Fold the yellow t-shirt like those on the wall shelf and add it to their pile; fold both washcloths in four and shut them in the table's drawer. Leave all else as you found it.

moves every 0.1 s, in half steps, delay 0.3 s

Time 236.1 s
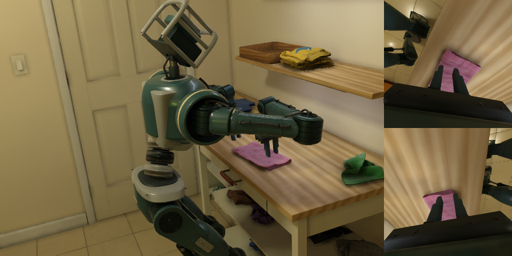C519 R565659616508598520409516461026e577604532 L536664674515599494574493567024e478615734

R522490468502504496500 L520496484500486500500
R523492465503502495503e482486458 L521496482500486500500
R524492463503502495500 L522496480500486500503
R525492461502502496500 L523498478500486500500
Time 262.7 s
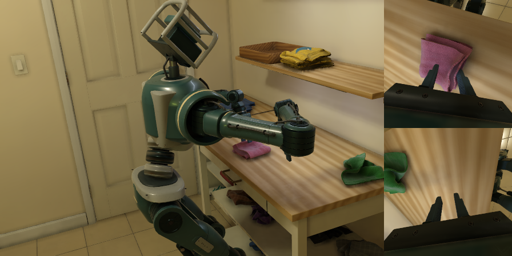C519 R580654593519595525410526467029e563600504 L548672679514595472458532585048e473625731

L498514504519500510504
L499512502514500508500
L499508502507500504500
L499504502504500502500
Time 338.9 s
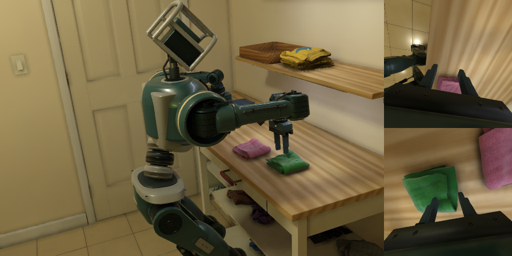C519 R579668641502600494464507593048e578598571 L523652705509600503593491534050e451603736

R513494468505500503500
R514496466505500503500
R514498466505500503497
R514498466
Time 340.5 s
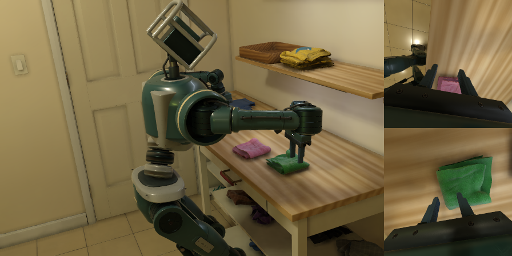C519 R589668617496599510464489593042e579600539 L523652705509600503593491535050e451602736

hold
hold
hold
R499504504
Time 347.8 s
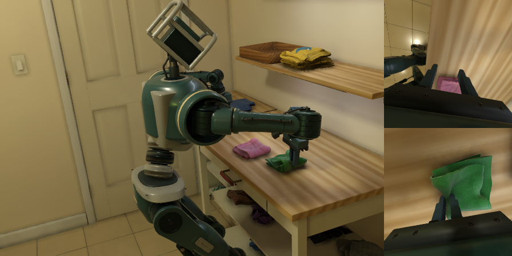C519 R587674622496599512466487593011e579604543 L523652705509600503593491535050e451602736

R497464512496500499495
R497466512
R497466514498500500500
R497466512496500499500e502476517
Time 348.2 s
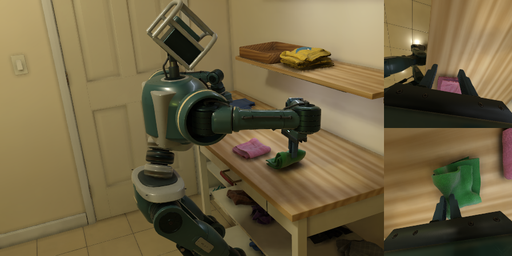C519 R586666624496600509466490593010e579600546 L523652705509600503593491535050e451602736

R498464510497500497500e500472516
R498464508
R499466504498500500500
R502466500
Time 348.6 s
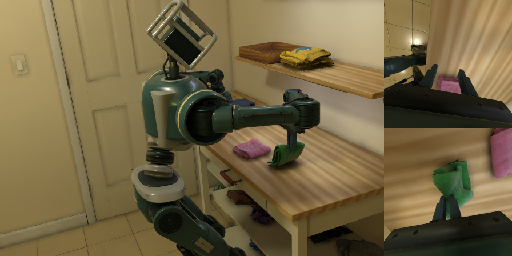C519 R586658627497600506466493594010e580596549 L523652705509600503593491534050e451602736

R504468499
R508468493
R508468490
R509468488
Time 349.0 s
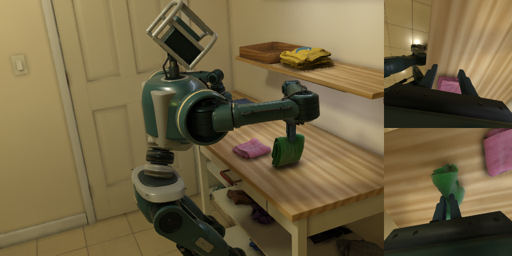C519 R586650628498600505466495594010e580592551 L523652705509600503593491535050e451602736

R511470486
R511474486
R507480487
R506486491
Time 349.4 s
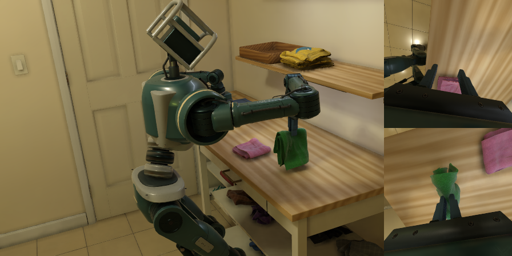C519 R587643626498600505465495594010e579589549 L523652705509600503593491535050e451602736

R503492495
hold
R500500498
hold
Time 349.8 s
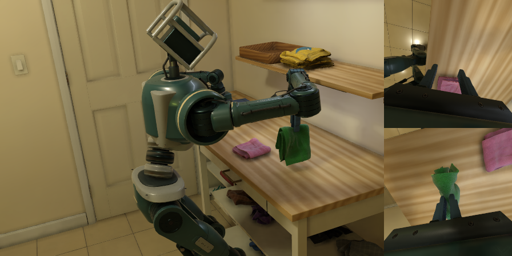C519 R589639623498600505465495594010e579587546 L523652705509600503593491535050e451602736

R500500500
hold
hold
B499500500
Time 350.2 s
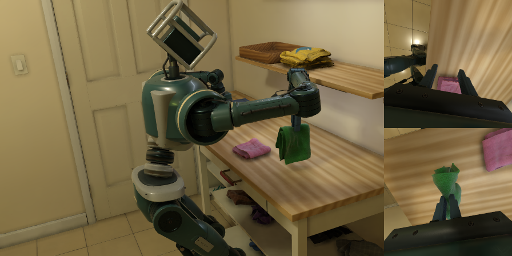C519 R589638623498600505465495594010e579587546 L523652705509600503593491535050e451602736

B492500500
B479500500
B465499500
B454499500
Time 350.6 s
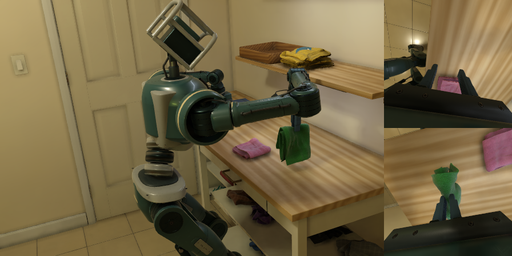C519 R589638623498600505465495594010e579587546 L523652705509600503593491535050e450602736

B446499500
B441499500
B439499499
B441500499
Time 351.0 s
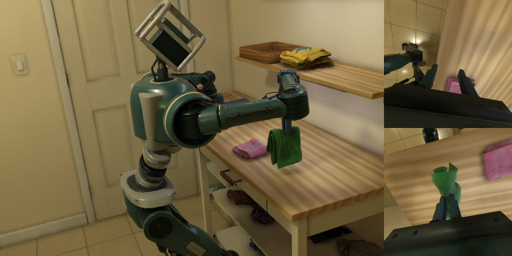C519 R577639618498600505465495594010e566587541 L511652700509600503593491535050e438602731

B448500500
B456499500
B467499500
B480500500
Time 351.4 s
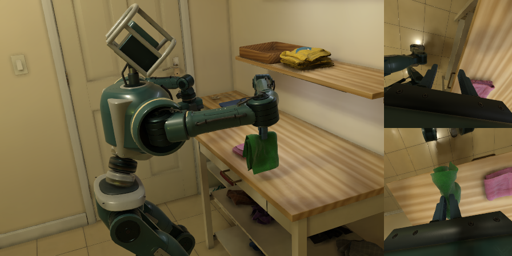C519 R552638608498600505466495594010e542587531 L486651690509600503593491534050e413602722

B492500500
hold
hold
hold
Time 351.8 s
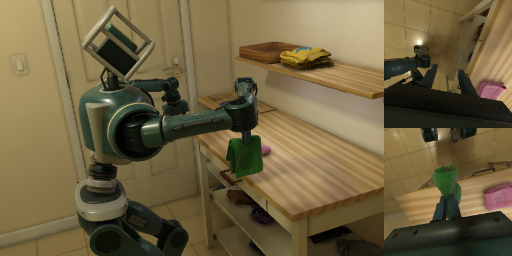C519 R537638602498600505466495594010e527587526 L471651685509600503593490534050e399602716

hold
hold
hold
hold
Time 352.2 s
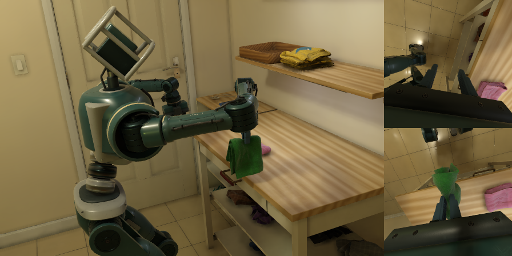C519 R538638603498600505466495594010e527587526 L472652685509600503593491534050e399602716

E514500
E540500
E567500
E580500
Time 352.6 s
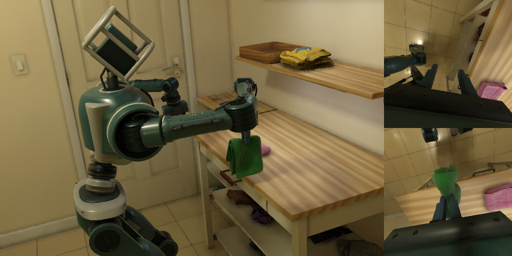C519 R537638603498600505466495594010e527587526 L472652685509600503593491534050e399602716

E571500
hold
hold
hold
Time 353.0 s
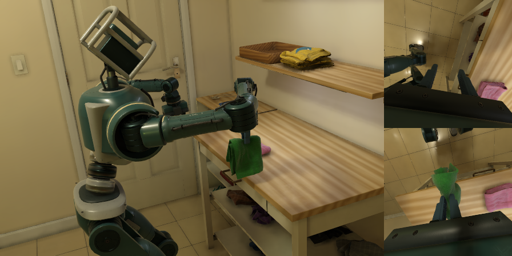C519 R537638603498600505466495594010e527587526 L471652685509600503593491534050e399602716

hold
hold
hold
hold
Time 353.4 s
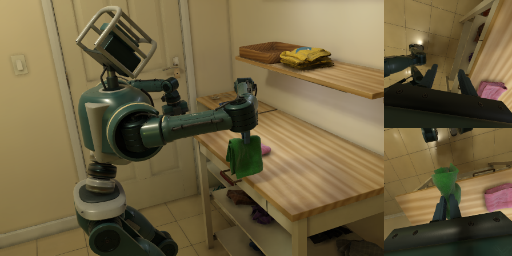C519 R537638603498600505466495594010e527587526 L471652685509600503593491534050e399602716

L501502498499500497500
L502506497501500496500
L504512493498502492500
L508518491499502487500
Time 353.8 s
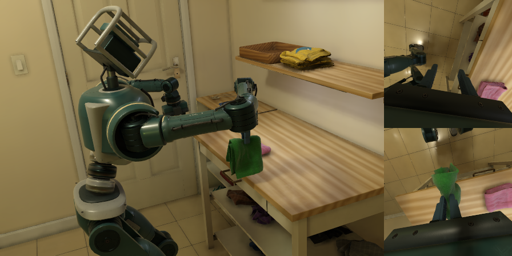C519 R537638603498600505466495594010e527587526 L472652685509600503593491534050e399602716

L513526487498502482500
L516530484497504479497
L518534481498504474500
L521534480497504472500
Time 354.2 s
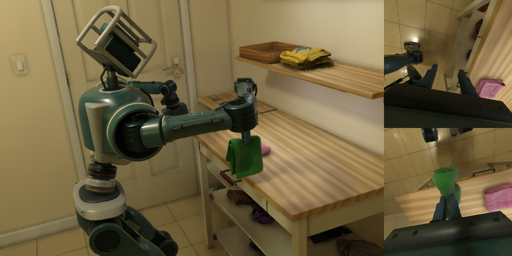C519 R537638603498600505466495594010e527587526 L473655683517599502593483533050e397602716

L522534479496506473500
L523534480498504474500
L525534478498504474500
L527536477496504473500
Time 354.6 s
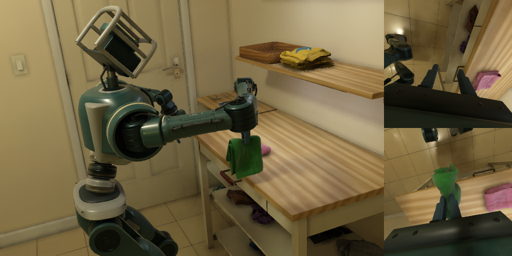C519 R537638603498600505466495594010e527587526 L477662679536593499589466531047e392601715

L526536479496504473500
L526534479499504473500
L529534479501506474500
L530536477500508476497
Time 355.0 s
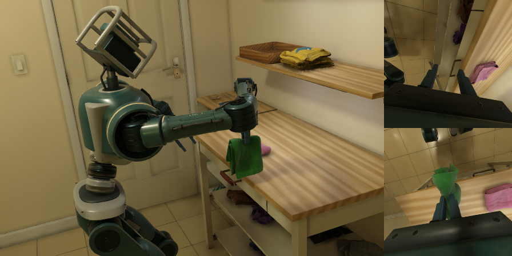C519 R537638603498600505466495594010e527587526 L483670674553585496582450529047e392603715

L533536476500508476500
L535534478501508477500
L536534476501508477500
L537534474501508477500
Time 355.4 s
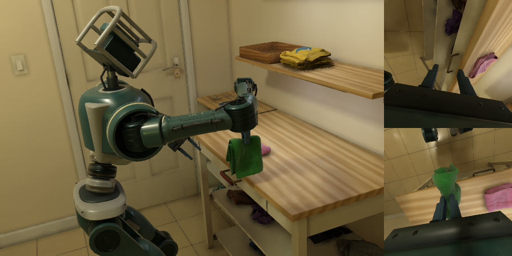C519 R537638603498600505466495594010e527587526 L489678669568573493572436526044e395609715

L540534474501508477500
L543534476501508477500
L543532476501508477500
L537530477502508479500
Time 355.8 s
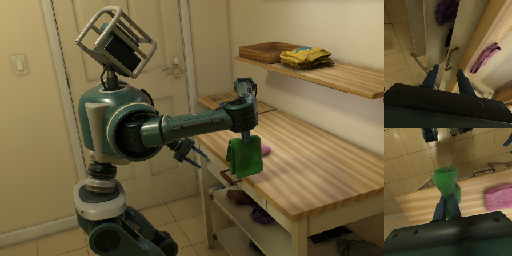C519 R537638603498600505466495594010e527587526 L497686664579560489561424521044e399621713

L531526480502506482500
L525520485502504487500
L517512490501504491500
L512506493499502494500
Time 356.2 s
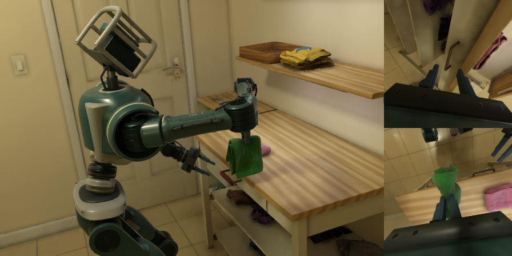C519 R537638603498600505466495594010e527587526 L506693658587547484549415517044e401635707

L505504496499500497500
hold
hold
hold
